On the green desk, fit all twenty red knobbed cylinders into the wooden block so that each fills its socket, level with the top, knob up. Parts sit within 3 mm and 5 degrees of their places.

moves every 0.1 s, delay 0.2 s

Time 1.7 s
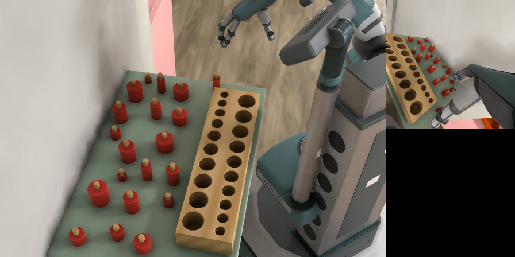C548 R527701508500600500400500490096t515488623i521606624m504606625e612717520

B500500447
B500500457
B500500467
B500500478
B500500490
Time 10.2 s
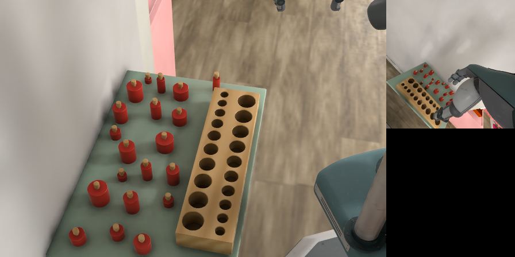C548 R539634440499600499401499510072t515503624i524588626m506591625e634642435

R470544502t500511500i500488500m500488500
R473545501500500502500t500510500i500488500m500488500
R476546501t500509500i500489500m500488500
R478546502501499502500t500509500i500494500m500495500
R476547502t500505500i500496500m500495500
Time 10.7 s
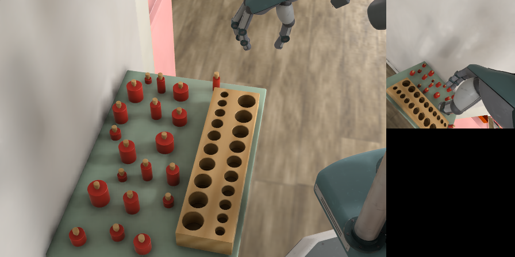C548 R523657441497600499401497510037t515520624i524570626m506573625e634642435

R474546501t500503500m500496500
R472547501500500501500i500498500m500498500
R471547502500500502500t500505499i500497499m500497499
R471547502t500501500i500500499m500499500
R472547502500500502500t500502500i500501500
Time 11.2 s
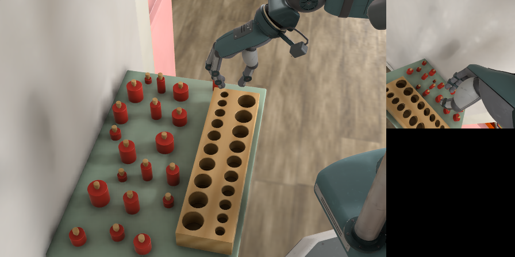C548 R509682442496600500400496509024t515526625i524564626m507566625e627641436

R472549502
R473549502
R473549501500500502500
R473549501
R475549502
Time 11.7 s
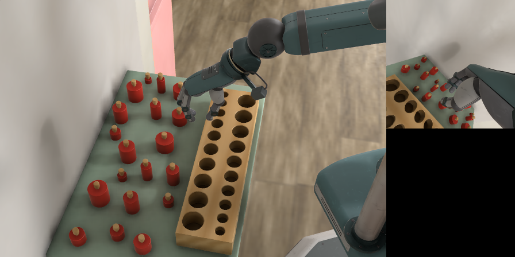C548 R494708444494600500401494509021t515529624i524565626m507565625e611641437

R477549502501499501500
R481545501
R486538501500500501500
R491528501
R496518500
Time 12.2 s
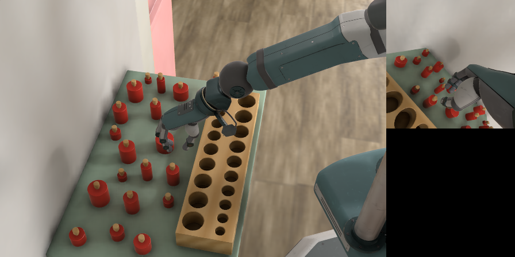C548 R482734444493600501401493508021t515529624i524565626m507565625e593645439

R499509500
hold
hold
hold
hold
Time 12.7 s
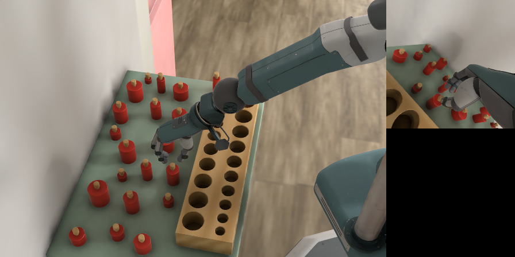C548 R480740444492600501401492508021t515529624i524565626m507565625e590646439

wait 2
R500507501
R500514502t500505500i500494500m500495500
R500517502
R500515501i500494500m500494500
R500511500t500504500i500494500m500494500
R500508500t500504500i500494500m500494500
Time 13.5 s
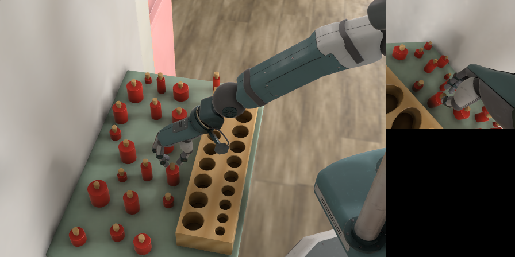C548 R480745445492600501401492508014t515532624i524561626m507562626e587647439

R501505500t500504500i500494500m500494500
Rt500501499i499498499m500499499
Rt500506498i499497498m500497498
Rt501511496i498495497m499495497
Rt501514495i499494497m499494497
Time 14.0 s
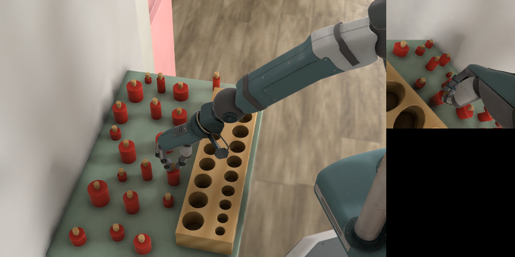C548 R480748445492600501401492508006t515534625i524555626m507556626e586648440

R500500500t501513496
R501493500
R502483501500501500500t501510497i498495499m500495498
R505471505
R510464510500502500500
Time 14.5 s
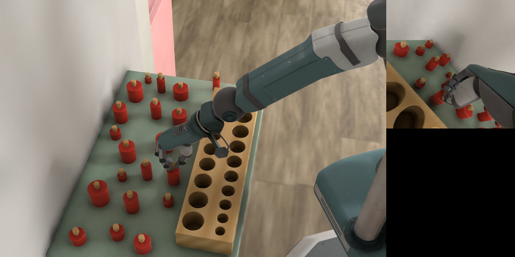C548 R480747445492600501401492508004t515536624i524555625m506556625e586648440

R519464518500504500500i499494498
R528470527500507500500
R535483534500509500500t501511496i499493497m500494497
R538493538500510500500t501512496
R536500536500509500500
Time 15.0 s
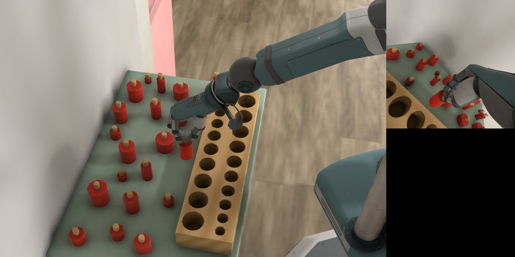C548 R492730456491600501402491518005t515536624i524555626m506556625e604642440

R531503531500508499500
R522506523500506499500
R513506515501504500500
R506504509
R503502504
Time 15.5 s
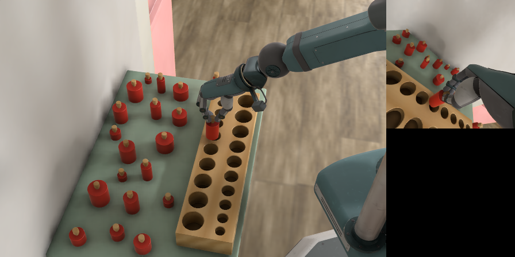C548 R506732469491600502405491531004t515536624i524555625m507556625e614641439

R501501501
hold
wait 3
R500502501501499499500
R499505501502498499500
R499509500
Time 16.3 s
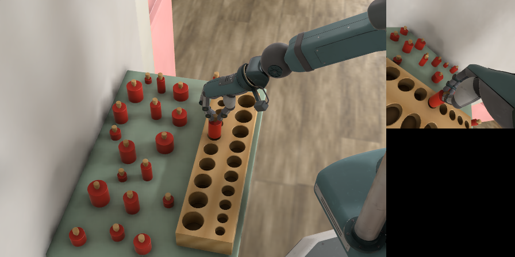C548 R507732470492600503405491531004t515536624i524555625m507556625e613641439

R500512500
R500516500
R500519500500500500500
R500520500t500508498i499496499m499496499
R500518500
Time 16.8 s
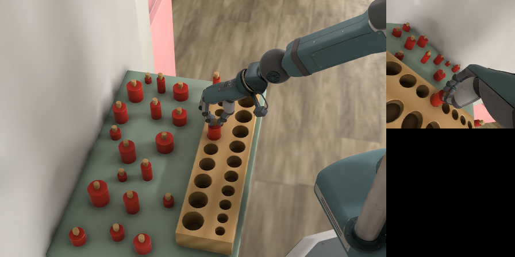C548 R506739470492600504405491529004t515536624i524555625m507556625e609642440

R500513500
R501510500t500506498i499497499m500497498
R501506500t500502499i500499499m500499499
Rt500499500i500501500m500501500
R500501500t500497500i500503500m500503500
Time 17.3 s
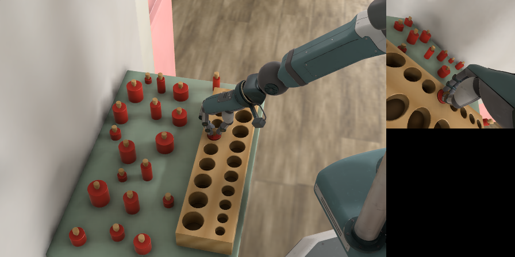C548 R506746470492600504405492529005t515536624i524555626m506556626e605642441

Rt500495500i500505500m500505500
Rt500492500i500510500m500509500
Rt500496500i500510500
Ri499505500m500504500
R500498500
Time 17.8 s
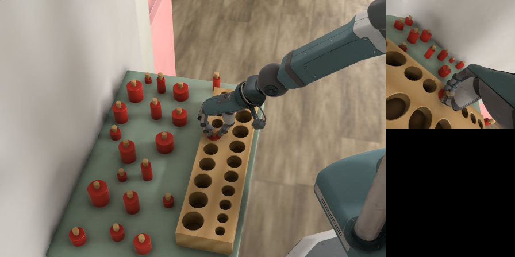C548 R506747470492600504405491529015t515531624i524561625m506561625e605642442

R498491500i500498500
R494483500
R483480501500499500500i500499500
R469482502
R456494503499499500500
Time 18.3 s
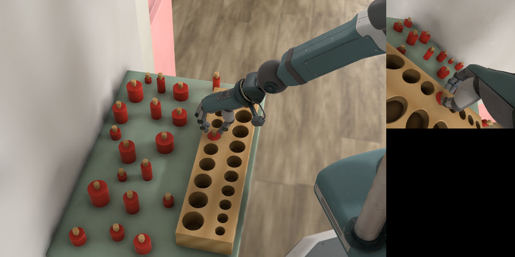C548 R504742470492600504405491529021t515529624i524565625m506566625e606642441

R451505503499499500500
R453511503499499500500
R460512502
R471511502
R481510501500500501500
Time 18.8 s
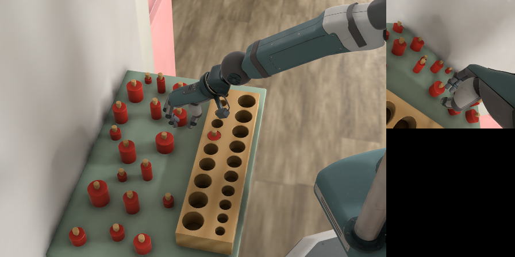C548 R484741472493600502404493527021t515529624i524565625m506566625e590647445

R491507500
R496504500
hold
hold
R501500500500500500500
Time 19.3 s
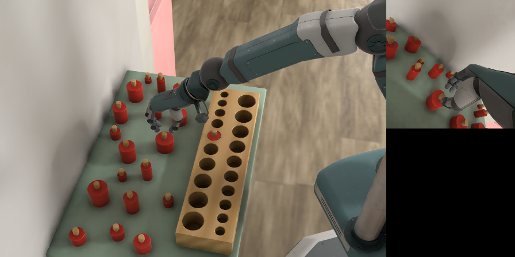C548 R474746473493600502404492527021t515529624i524565625m506566625e581651447

hold
R500502500t500504500i500495500m500495500
R500508500
R500515500t500504500i500495500m500495500
R500515500t500504500i500494500m500495500
R501511500t500504500i500495500m500495500
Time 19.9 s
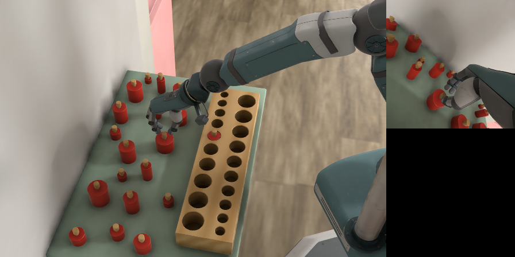C548 R474749473493600502404492527013t515532624i524560625m506561625e579652448

R501505500i500494500m500495500
Ri500499499m500500499
Rt500504499i499497499m500498499
Rt501509497i499496498m500496498
Rt501512496i499493498m500494498
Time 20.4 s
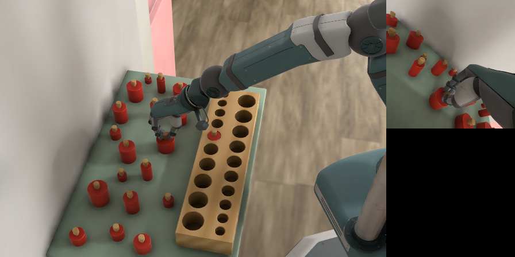C548 R474752473492600502404492527007t515535625i524556626m506557625e578653448

R500500500
R501493501t501512496m500494497
R503484502
R510474505500501500500
R518468509500503500500
R529469515500505500500
R539474520500506500500
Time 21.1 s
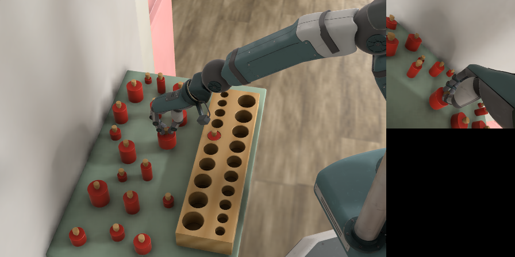C548 R476746474493600502404493527004t515536624i525555625m507556625e582650447

R544481523500507500500
R547486525500508500500
R548491526500509500500
R548494526500509500500
R549496526500510499500
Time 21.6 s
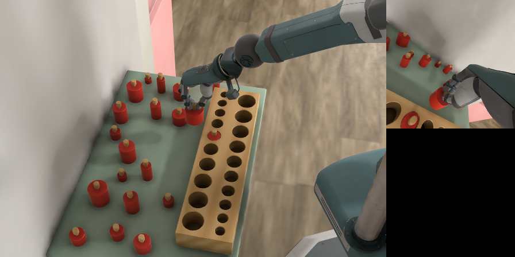C548 R496733483492600503408492538004t515536624i525555625m507556625e601643444

R548498526500510499500
R545500525500510499500
R539503522501509500500
R529506517501507500500
R519508511500505499500
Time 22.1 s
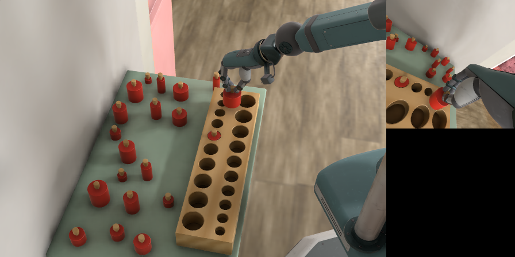C548 R523732496493600504417491556004t515536624i525555625m507556625e619641437

R509507507
R504505504
hold
hold
hold
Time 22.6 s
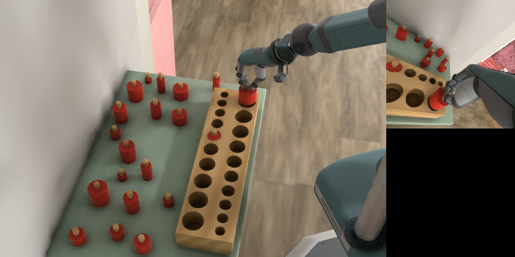C548 R530735500493600505421492560004t515536624i525555625m507556625e619641437

R500502501500501501500
R500505501500502502500t502512496i498493497
R500508500
R500510500
R500512500
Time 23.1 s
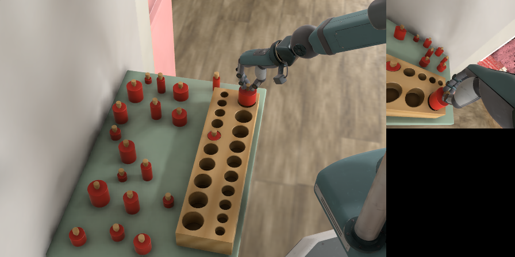C548 R530737500492600505422490562004t516536624i524555625m507556625e619641438

R500515500
R500515500
R500513500
R501510500
R500507500t501509497i498495498m500496498
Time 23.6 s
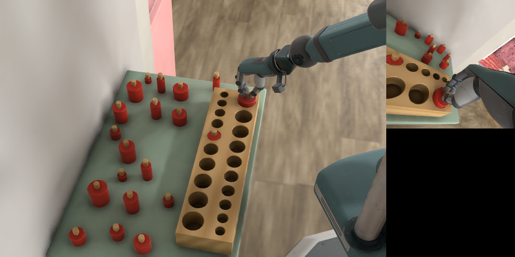C548 R530744500492600505422491562004t516536624i524555625m507556625e615641441

R500504500t500503499i499498499m500499499
R500502500t500499500i500501500m500501500
R500501500t500497500i500503500m500503500
Rt500495500i500505500m500505500
Rt500493500i500509500m500508500
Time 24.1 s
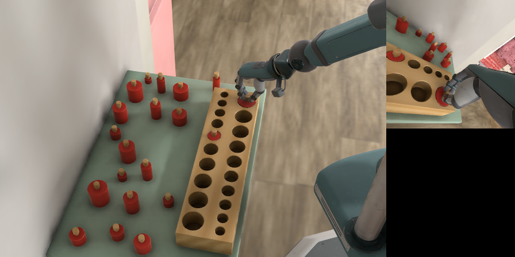C548 R530747500492600505422490562008t516534624i524557625m507558625e613641442

Rt500495500i500509500
Rt500498500i500505500m500503500
R500498500
R499491501
R497482504i500499500
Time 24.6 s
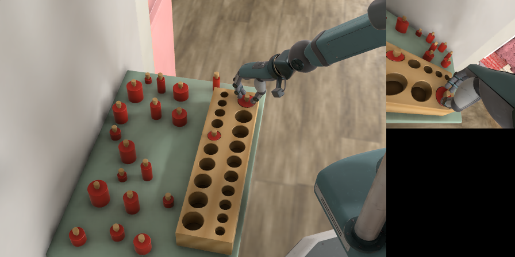C548 R530747500492600505422490562022t516529624i524566625m507565625e613641442

R489478514500501500500
R481480525500502499500
R473490536500502499500
R469500541500502499500
R470507539500502499500
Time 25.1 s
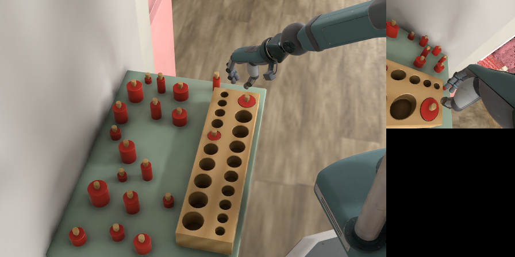C548 R524738508493600505423491563021t516529624i524565625m507565625e612641442

R475510533
R483510523501501500500
R490509514
R496505507
hold
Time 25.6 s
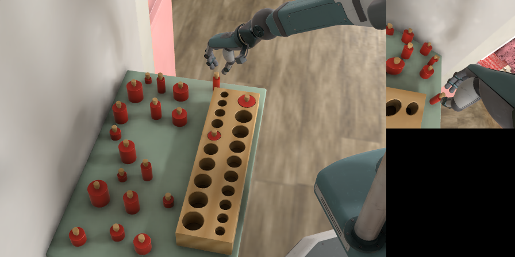C548 R511742525494600505424493565021t516529624i524565625m507565625e596647457

hold
R500500500
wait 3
R500508500t499504500i500496500m500496500
R500516500
R500516500i500495500m500496500
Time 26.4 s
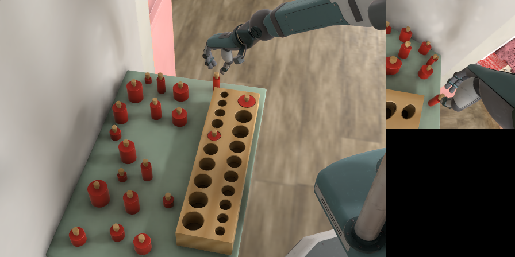C548 R510743526494600505424492565021t516529624i524565625m507565625e595647458

R500511500t500504500i500495500m500496500
R501506500i500495500m500496500
Rt500504500i499495500m500496500
R500500500t500504500i499495500m500495500
Rt500502500i499499500m500499500
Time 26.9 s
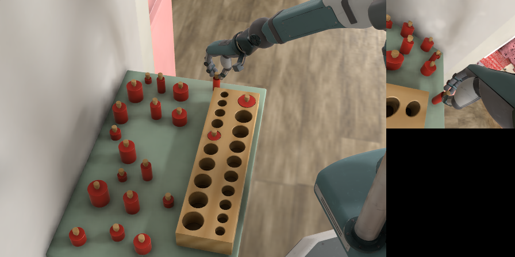C548 R510749526494600505424492565009t515534624i524558625m507559625e593649460

Rt501507498i499497499m499498499
R500499500t501512495i499496497m499496497
R500493500t502513495i499494497
R500485499t501513495i499492497m500493497
R501475496t501512497
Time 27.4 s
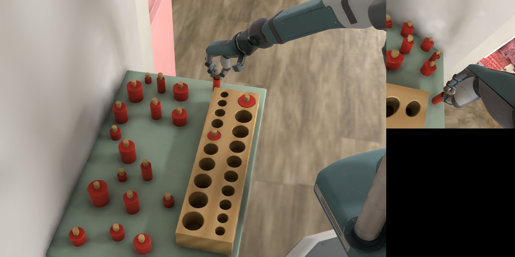C548 R510749526494600505424492565006t515536624i524556626m506557625e593649460

R503469492500499500500
R505467483500498500500i498493498
R507470473500497500500
R509480467500496500500
R508491467500495500500
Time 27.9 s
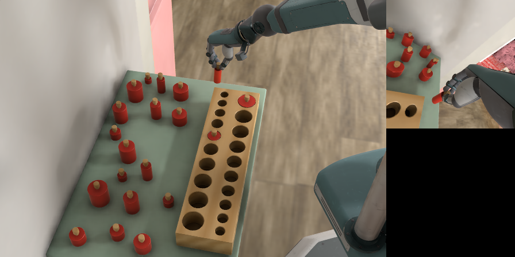C548 R512734521494600505423492563005t515536624i524555625m507557625e602644451

R506499474500496500500
R504503482
R502504491499499500500
R500503496
hold
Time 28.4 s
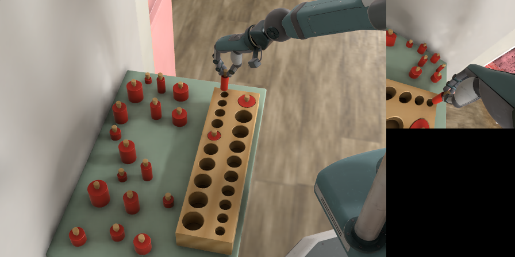C548 R515731508493600505419491558005t515536624i524555625m507557625e609642445

hold
hold
R499503500499499498500
R498507500498499497500
R498511500
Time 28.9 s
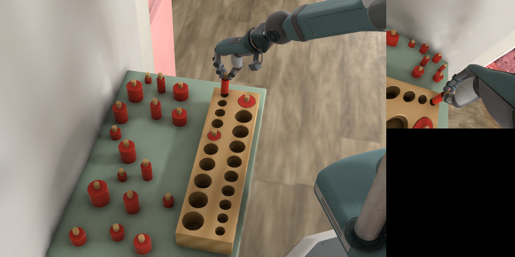C548 R515732507494600504419493558005t515536624i524555625m507557625e608642445

R500513500
R500517500
R500519501
R500520500
R501518500
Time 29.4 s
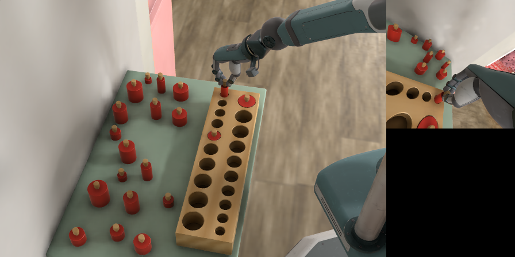C548 R515739507496600503419495558005t515536624i524555625m507557625e605643447

R500513500
R500509500500500500500t501510496i499496498m500496498
R500505500t500503499i500499499m500499499
R500503500t500499500i500501500m500501500
Rt500497500i500503500m500503500
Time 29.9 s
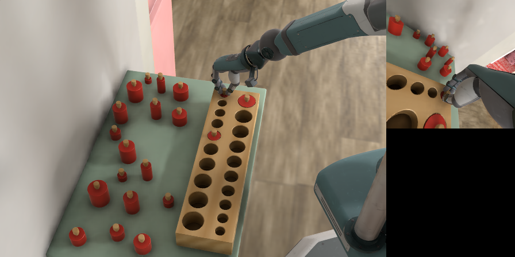C548 R515747507496600503419495558005t515536624i524556625m507557625e601644450

Rt500495500i500505500m500505500
Rt500492500i500509500m500508500
Rt501495500i500508500m500508500
Ri500505500m500503500
R500498500i500501500
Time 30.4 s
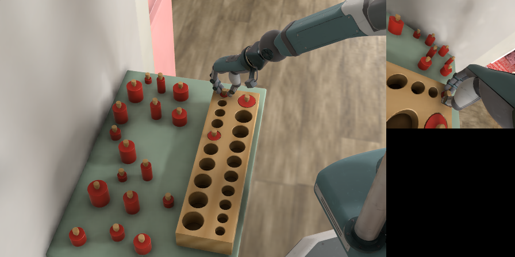C548 R515747507496600503419495558021t515529624i524564625m507565625e601644450

R498492499
R493485497500499500500
R481485492500496500500
R468489488501494501500
R458497485501492501500
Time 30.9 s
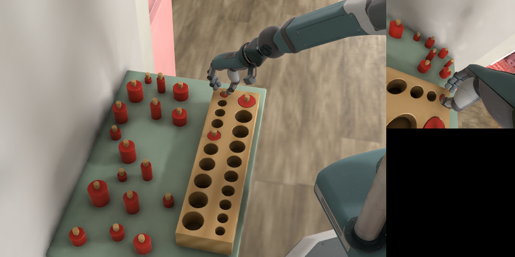C548 R512743506496600503418495557022t515528624i524565625m507565625e601644450

R454504482501492501500
R457509482500493501500
R462510484500494502500
R472509488500496502500
R482508492500497501500
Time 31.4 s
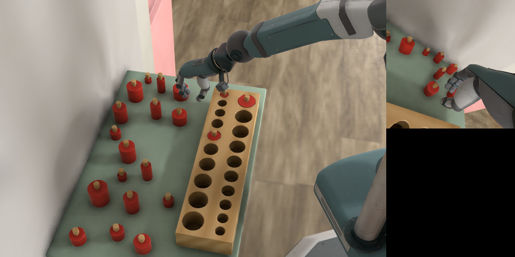C548 R491744499494600503411493545022t515528624i524565625m507565625e590648452

R491505496
R497504497
R499501499
hold
hold
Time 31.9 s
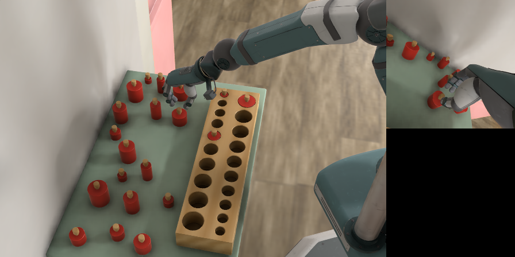C548 R484747496493600503410492542022t515528624i524565625m507565625e583651454

hold
R500508499t500505500i500495500m500496500
R500516499
R500516500i500495500m500496500
R501511500t500504500i500495500m500496500
R501505500t500504500i500495500m500496500
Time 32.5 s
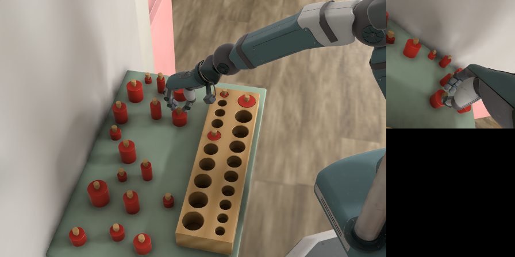C548 R484752496493600503409492542013t515533624i524561625m507562625e581652454

Rt500504500i500495500m500496500
Rt500504500i499494500m500495500
Rt500502499i499498499m500499499
Rt500507497i499497498m499498498
R500499500t501513495i499496497m499496497
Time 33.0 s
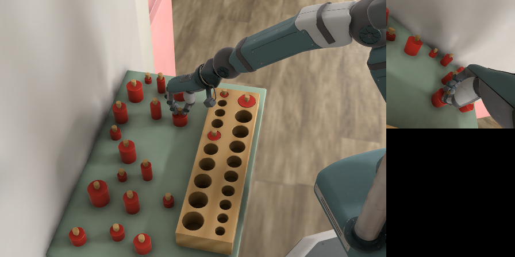C548 R484753496493600503410492542007t515535625i524556626m507558626e581652455

R501492500t501514496i499495498m499495498
R502484499t501512496
R507474496i498494498
R514468492
R525468487t501510497
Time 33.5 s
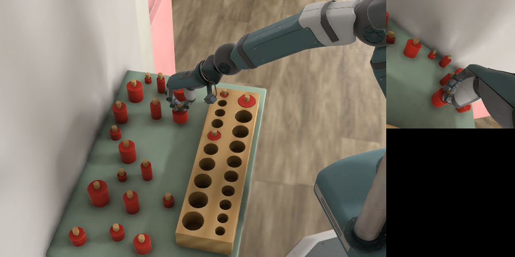C548 R485747495493600503410492542005t516538624i524556625m506558625e585650453

R534472482500499500500
R540479478
R542486476500499500500
R544492475500499500500
R544495475500499500500
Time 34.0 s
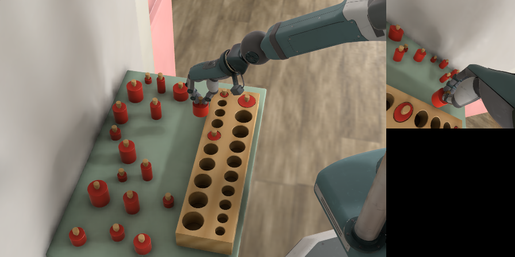C548 R500735486492600504409491541005t515537624i524556625m506558625e601643445

R541499478
R535503481500499499500
R525507486
R515508491500499499500
R507507495
